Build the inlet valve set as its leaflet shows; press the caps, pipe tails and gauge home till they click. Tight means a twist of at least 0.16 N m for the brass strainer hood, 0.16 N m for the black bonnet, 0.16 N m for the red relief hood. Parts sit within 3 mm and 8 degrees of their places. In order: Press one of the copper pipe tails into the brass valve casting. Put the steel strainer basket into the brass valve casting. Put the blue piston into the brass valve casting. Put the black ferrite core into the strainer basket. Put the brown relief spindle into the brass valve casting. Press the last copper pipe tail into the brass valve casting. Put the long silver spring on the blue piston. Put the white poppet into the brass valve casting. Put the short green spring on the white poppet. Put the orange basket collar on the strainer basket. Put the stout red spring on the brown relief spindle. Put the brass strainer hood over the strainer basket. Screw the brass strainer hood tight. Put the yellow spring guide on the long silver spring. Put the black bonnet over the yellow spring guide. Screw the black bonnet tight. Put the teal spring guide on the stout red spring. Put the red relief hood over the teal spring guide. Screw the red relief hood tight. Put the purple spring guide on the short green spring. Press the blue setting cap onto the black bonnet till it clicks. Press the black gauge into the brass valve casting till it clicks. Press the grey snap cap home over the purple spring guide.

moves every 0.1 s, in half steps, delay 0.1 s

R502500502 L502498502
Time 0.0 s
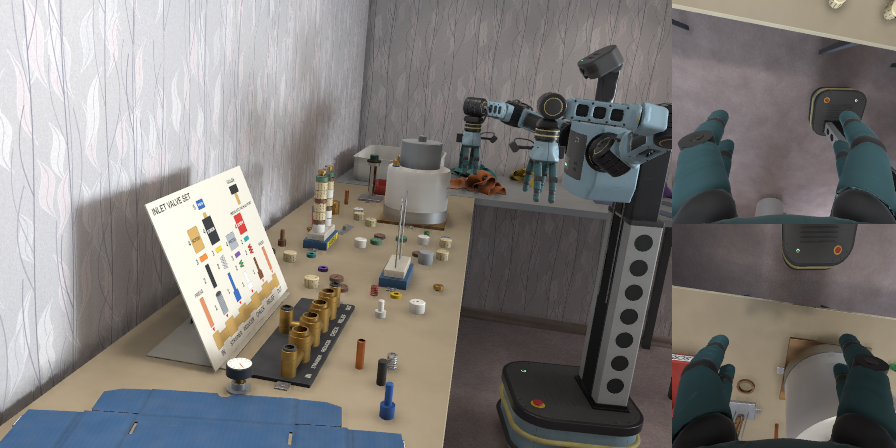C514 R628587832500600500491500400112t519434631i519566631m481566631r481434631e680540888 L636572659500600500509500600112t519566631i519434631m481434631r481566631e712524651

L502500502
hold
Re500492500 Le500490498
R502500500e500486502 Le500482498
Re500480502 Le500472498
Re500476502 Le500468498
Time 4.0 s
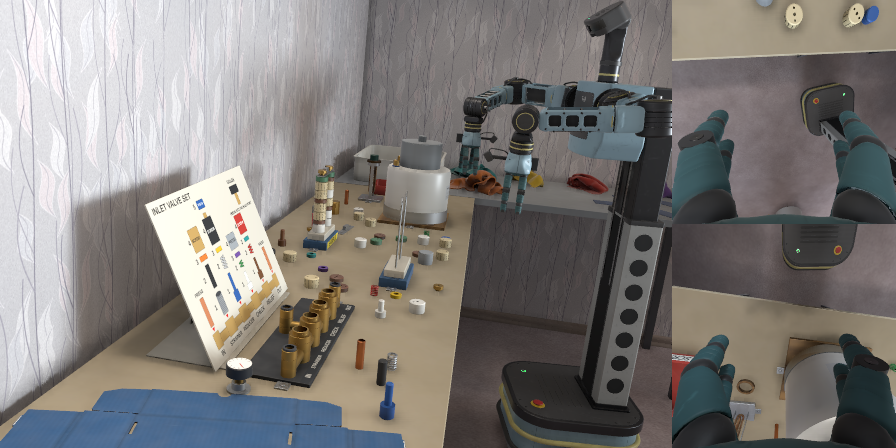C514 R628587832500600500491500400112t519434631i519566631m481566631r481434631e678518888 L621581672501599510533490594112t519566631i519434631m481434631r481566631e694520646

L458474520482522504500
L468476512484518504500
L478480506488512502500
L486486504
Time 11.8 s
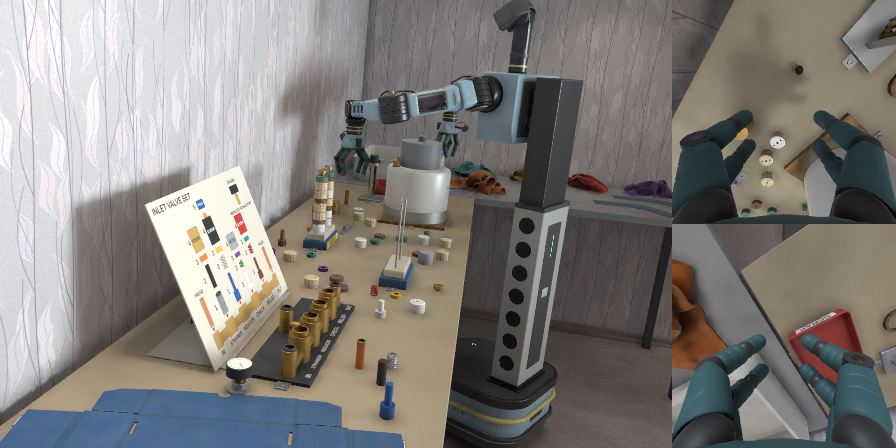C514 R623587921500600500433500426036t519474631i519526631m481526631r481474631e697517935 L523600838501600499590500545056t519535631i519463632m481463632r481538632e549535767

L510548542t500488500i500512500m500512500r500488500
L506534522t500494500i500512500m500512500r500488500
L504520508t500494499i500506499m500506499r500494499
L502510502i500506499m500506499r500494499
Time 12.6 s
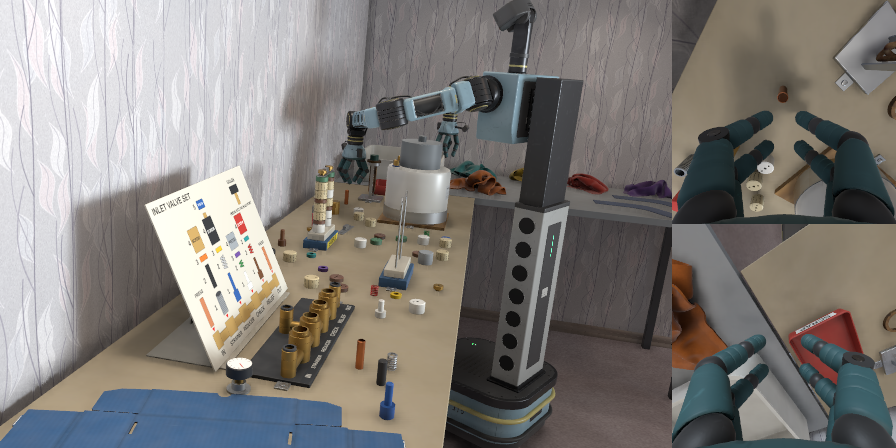C514 R623587921500600500433500426036t519474631i519526631m481526631r481474631e697517935 L524608844500600500590500545012t519515628i519487628m481487628r481513628e549538772

Lt500506503i500492503m500492503r500508503
hold
Li500488504m500488504
hold
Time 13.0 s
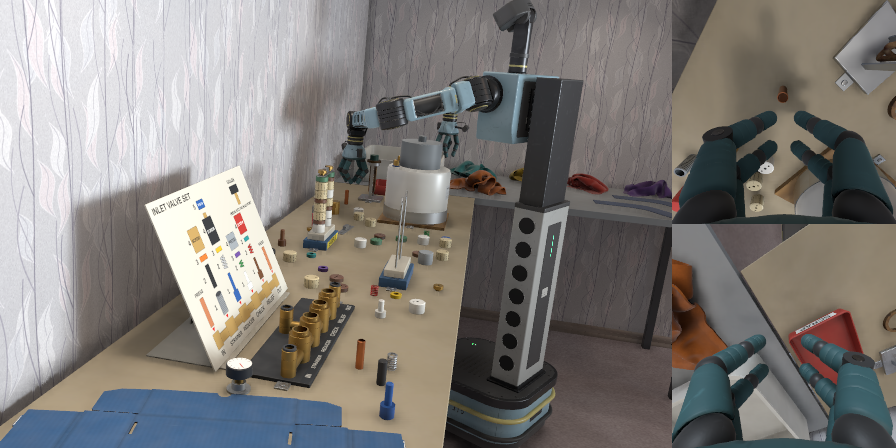C514 R623587921500600500433500426036t519474631i519526631m481526631r481474631e697517935 L524608844500600500590500545023t519520631i519481630m481481630r481519630e549538772

hold
hold
L500520502500498500500
L496540506
L496554508
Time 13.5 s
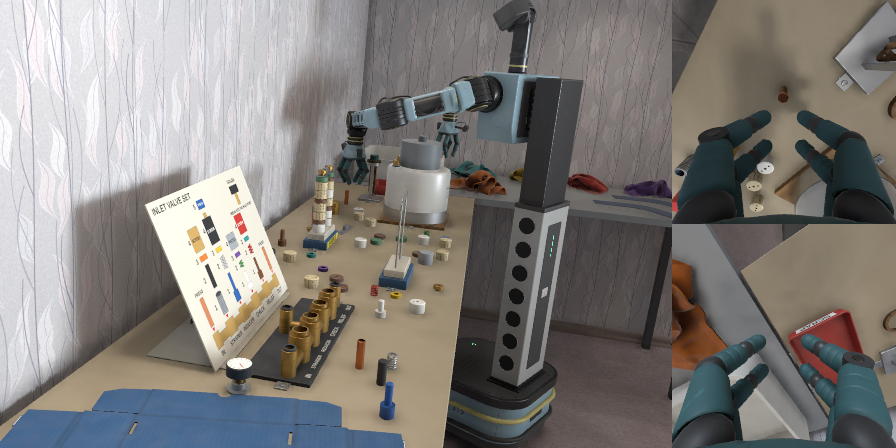C514 R623587921500600500433500426036t519474631i519526631m481526631r481474631e697517935 L524609844500600500589500545026t519521631i519479631m481479631r481521631e549539773

L494556508
L496548506
L496540504
L500530502
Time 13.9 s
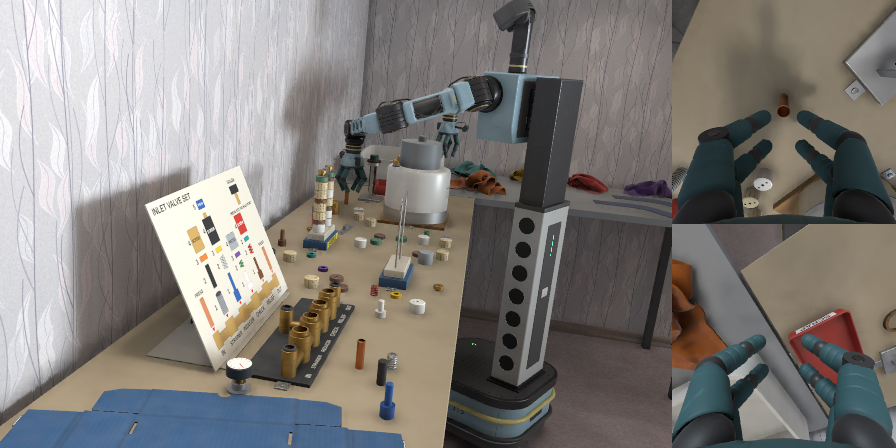C514 R623587921500600500433500426036t519474631i519526631m481526631r481474631e697517935 L523617845500600500589500545026t519521631i519479631m481479631r481521631e550543777

L500522502
L500514500
hold
hold
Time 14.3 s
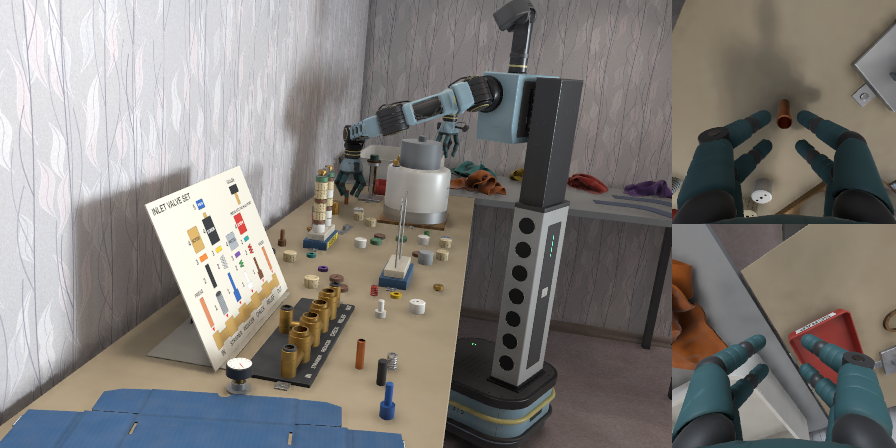C514 R623587921500600500433500426036t519474631i519526631m481526631r481474631e697517935 L522621846500600500589500545026t519521631i519479631m481479631r481521631e550544778

hold
hold
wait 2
R512492500500468500500 L504498500t500494500i500504500m500504500r500496500
R522484502500436500500
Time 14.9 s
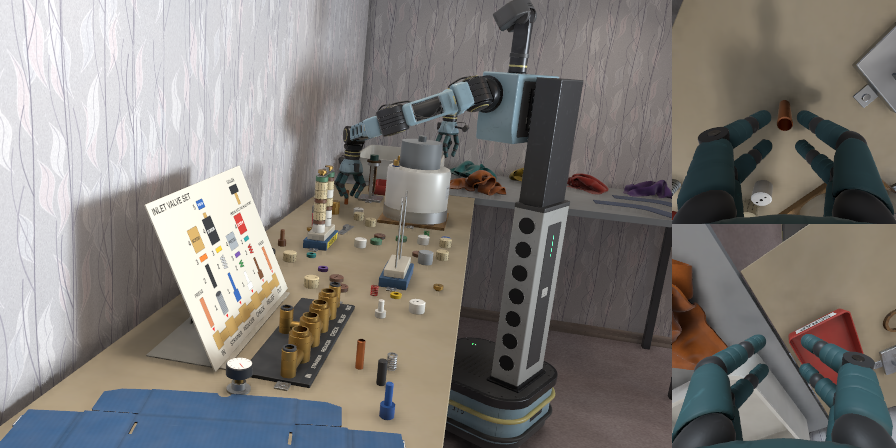C514 R623587921500600500435500424036t519474631i519526631m481526631r481474631e697517935 L522621846500600500589500545025t519520631i519479631m481479631r481521631e550544778

R530476504500410500500 Lt500494500i500504500m500504500r500496500
R534472504500400500500 Lt500495499i500504500m500504500r500496500
R534472504500396500500 Li500504500m500504500r500496500
R534472504500394500500 Lt500497500i500504500m500504500r500496500
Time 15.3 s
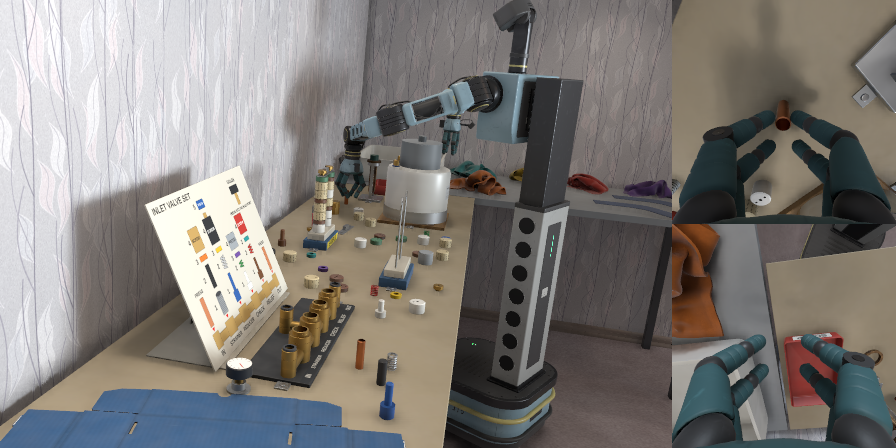C514 R628583922500600500480500402036t519474631i519526631m481526631r481474631e703516935 L523621846500600500589500545013t519513631i519484631m481484631r481516631e551544778

R534474504500394500500 Lt500500501i500501500m500501500r500499500
R536474506500394500500e534490492 L502494498t500488495i500519492m500518492r500482492
R536474506500394500500 L500472494500502500500t500476486i500534479m500533479r500467479
R534472506500394500500 L494440488500506500500t500474484i500537475m500534476r500466476
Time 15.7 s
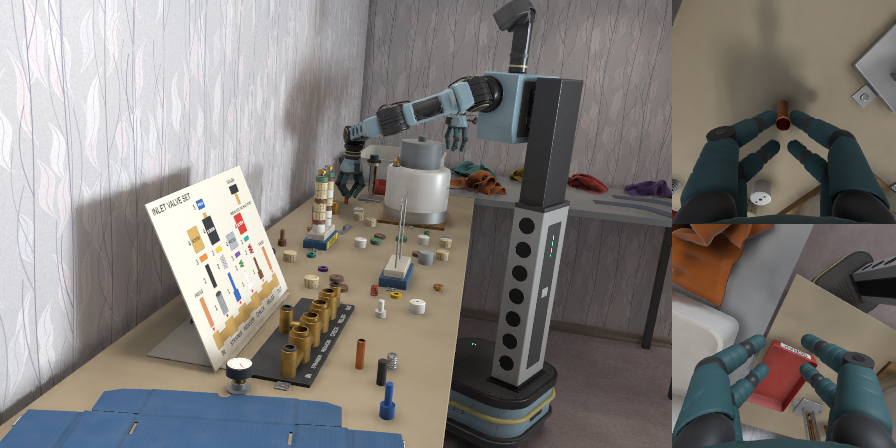C514 R633579923500600500536500407036t519474631i519526631m481526631r481474631e709515933 L523620846500600500589500545009t519511630i519486631m481495627r481505627e550543777

R534472504500394500500 L484400476500512500500t500479488i500532480m500522485r500478485
R536472504500394498500 L476368464500520500500t500480490i500532482m500521487r500479487
R536472504500394500500 L470350454500526500500t500481490i500531482
R534472504500394500500 L466340448500532500500m500520488r500479488
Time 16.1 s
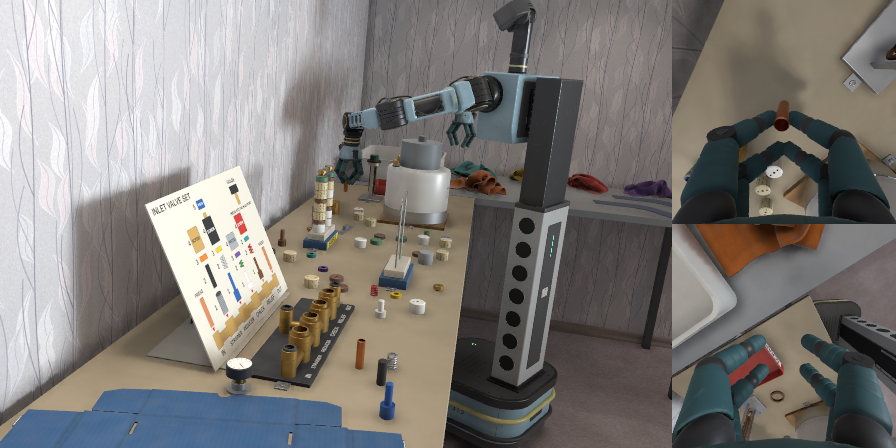C514 R638575924500600500581500442036t519474631i519526631m481526631r481474631e715515932 L520603841500600500593500537008t519510630i519486631m481495627r481505627e548536771

R534472504500394500500 L462336446500534500500t500481491i500530483r500480488
R534474504500394500500 L462336444500534498500t500482491m500519489
R536474504502394500500 L460336444498534498500i500529484r500482489
R536474504502394500500 L462336444498534500500t500483492i500527485m500518490r500483490
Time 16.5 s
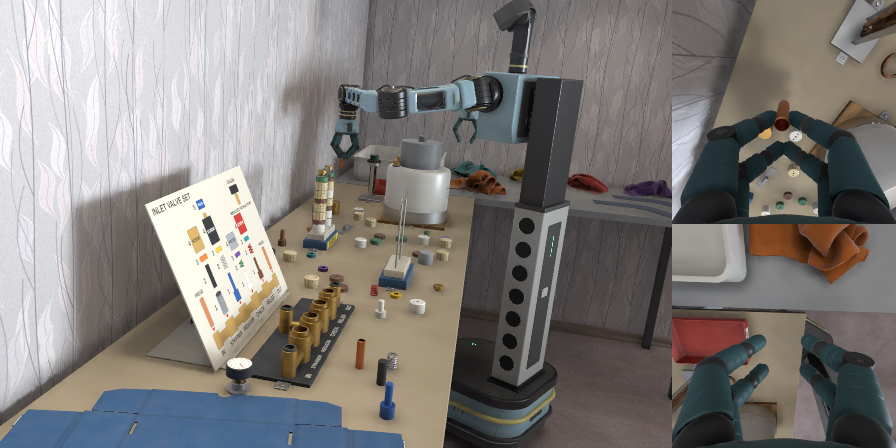C514 R643571925500600500600500495036t519474631i519526631m481526631r481474631e720516930 L513578833500600501598500520008t519511630i519486631m481495627r481505627e548527764

R536472504500394500500 L464344446498532500500i500526486m500517491
R536472506500394500500 L468358450500530500500t500484493m500516491r500484491
R534472506500394500500 L474388460500524500500i500525487r500485491
R534474506500394500500 L484422472500516500500t500485493m500515492r500485492
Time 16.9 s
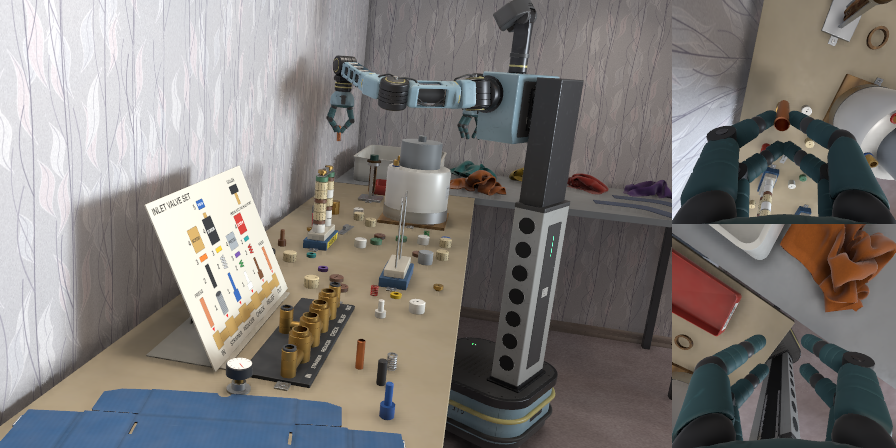C514 R649566926500600500587500550036t519474631i519526631m481526631r481474631e726516927 L508555826500600501600500504009t519511630i519486631m481494628r481505627e548520763

R534474506500394498500 L492456484498510500500i500524488m500514492r500486492
R536474504500392498500 Lt500486494i500523489m500513493r500487493
R536474504500392500500 Li500522489
R536474504500394500500 L500496498500500500500t500487494r500488493
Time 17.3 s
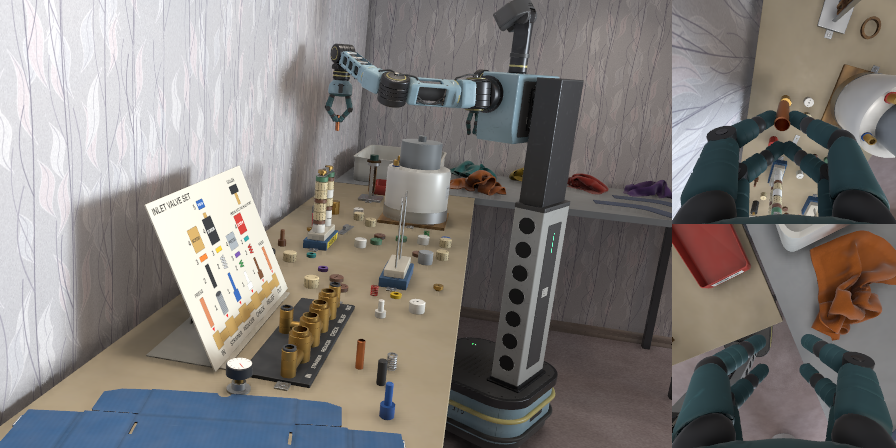C514 R654562927500600500545500589036t519474631i519526631m481526631r481474631e730517925 L507550824500600500600500500009t519511630i519486631m481494628r481505628e547519763

R536472504500394500500 L502498498i500522490m500512494r500488494
R536472504500394500500 Li500521490
R534472504500394500500
R534474504500394500500
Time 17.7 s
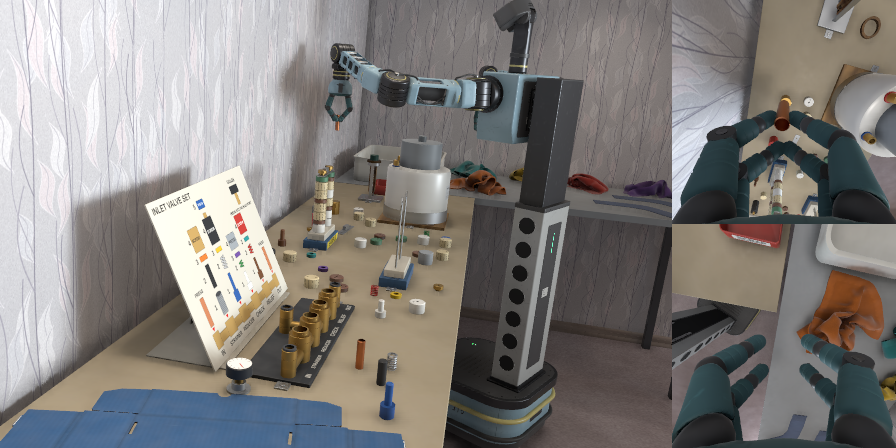C514 R659558927500600500490500599036t519474631i519526631m481526631r481474631e735517921 L507550824500600501600500500009t519511630i519486631m481494628r481505628e547519763

R534474506500394500500
R536474506500394498500
R536472506500394498500
R534472504500394500500 Lt500488495m500511495r500489495
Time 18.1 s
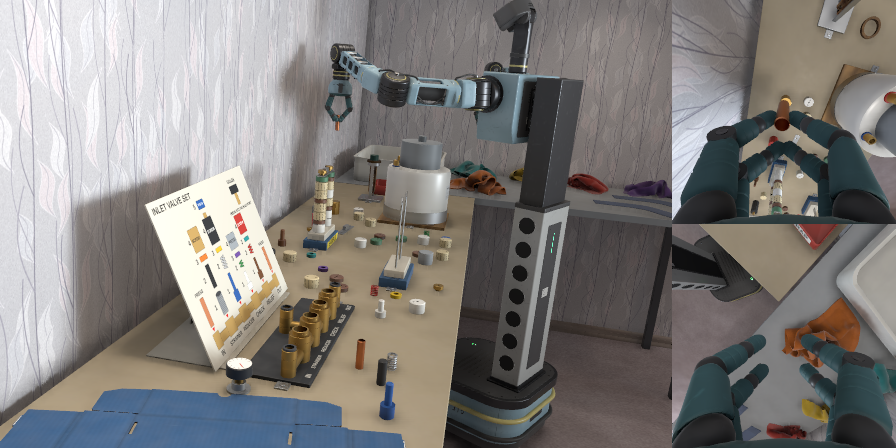C514 R664554928500600500438500578036t519474631i519526631m481526631r481474631e738517918 L507550824500600501600500500009t519511630i519486631m481494628r481505628e547519763

R532474504500402500500
R528478502500414500500
R520486502500440500500 Li500520491
R512492500 Li500519491m500510495r500490495
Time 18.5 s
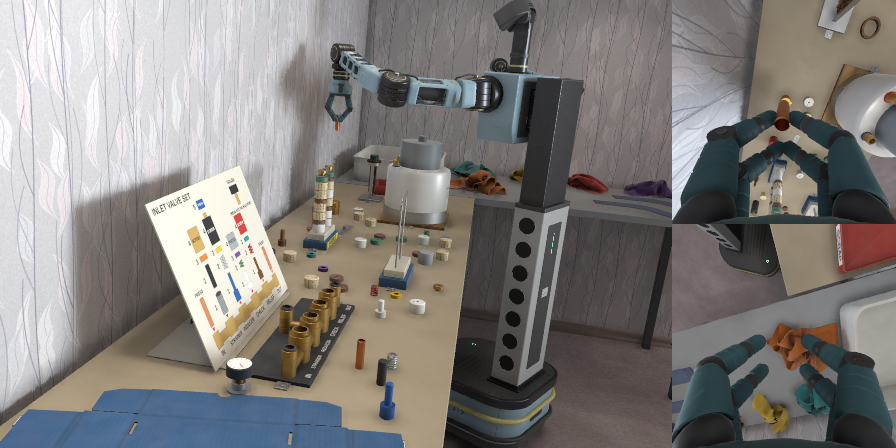C514 R669550929499600500409500541036t519474631i519526631m481526631r481474631e741518916 L507550824500600501600500500009t519511630i519486631m481494628r481506628e547519763

Re494512504 Lt500489495m500509495r500491495
Re492512506 Lt500489496i500518492
Lt500490496m500508496r500492496
hold
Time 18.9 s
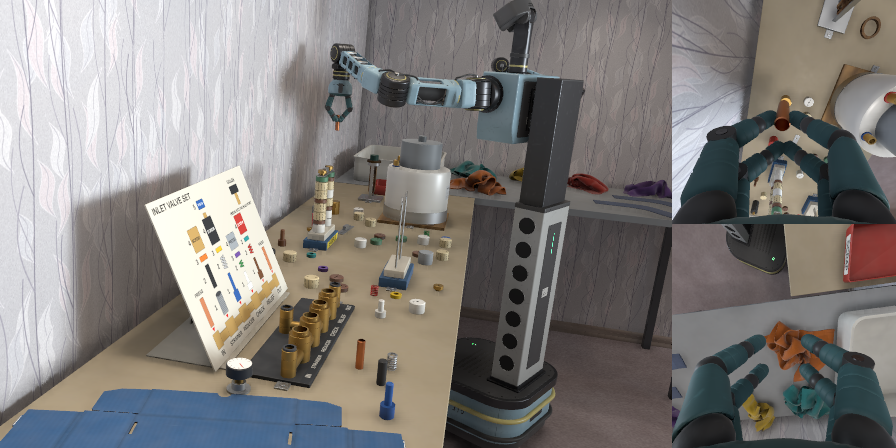C514 R669550929500600500406500535036t519474631i519526631m481526631r481474631e741519916 L507550824500600500600500500009t519511631i519486631m481494628r481506628e547519763

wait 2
Li500517493
Lm500507496r500493496
Li500516493
Lt500490496 B497500501
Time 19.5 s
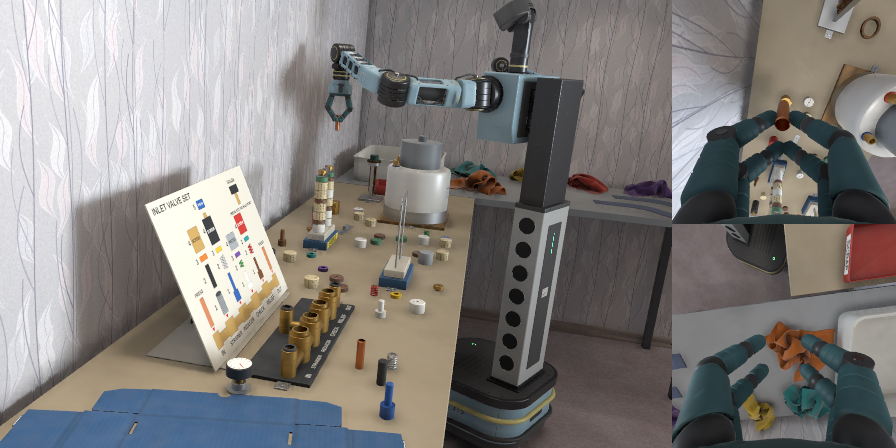C514 R669550929500600500406500535036t519474631i519526631m481526631r481474631e741519916 L507550824500600500600500500009t519511631i519486631m481494628r481506628e547519763

Li500517493 B487498503
Lt500489496i500518492m500509496r500491496 B474496507
Lt500488495i500519491m500510495r500490495 B461494510
B450493513
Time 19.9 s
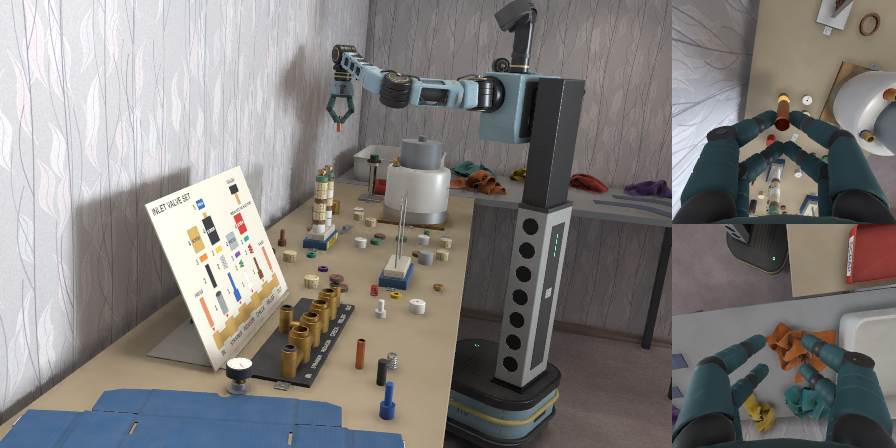C514 R673550926500600499406500534036t519474631i519526631m481526631r481474631e748519911 L511551818501600500600499501009t519511631i519486631m481494628r481506628e557519755

R508498494502498500500 Lt500489495 B442491515
Li500518492m500509496r500491496 B439490516
B439490516
B442491515
